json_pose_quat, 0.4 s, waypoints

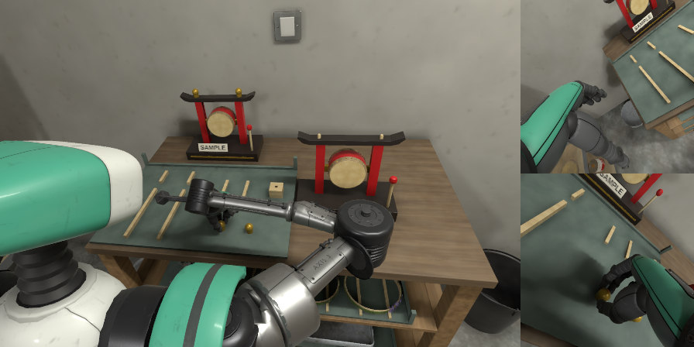R 489 -78 813, 0 0 -100, 100 -1 0, 15, tips 15 32 124, 24 61 126, 6 62 125, -10 40 63, -21 39 56. L 379 302 1032, 0 0 -100, -100 0 0, 96, tips 15 12 123, 21 -106 124, 4 -106 125, -12 -107 122, -28 -104 102. Base. Camera -79 -332 1436, 78 17 -61, 15 -98 -9
{"right": {"position": [0.489, -0.078, 0.813], "rotation": [0.001, 0.711, 0.703, 0.002], "gripper": 0.015, "thumb": [0.015, 0.032, 0.124], "index": [0.024, 0.061, 0.126], "middle": [0.006, 0.062, 0.125], "ring": [-0.010, 0.040, 0.063], "little": [-0.021, 0.039, 0.056]}, "left": {"position": [0.379, 0.302, 1.032], "rotation": [0.000, 0.707, -0.707, 0.000], "gripper": 0.096, "thumb": [0.015, 0.012, 0.123], "index": [0.021, -0.106, 0.124], "middle": [0.004, -0.106, 0.125], "ring": [-0.012, -0.107, 0.122], "little": [-0.028, -0.104, 0.102]}, "base": [0.000, 0.000, 0.000]}

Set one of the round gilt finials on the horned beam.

{"right": {"position": [0.498, -0.095, 0.868], "gripper": 0.000, "thumb": [0.016, 0.041, 0.122], "index": [0.023, 0.055, 0.124], "middle": [0.006, 0.058, 0.123], "ring": [-0.010, 0.040, 0.060], "little": [-0.021, 0.040, 0.053]}}
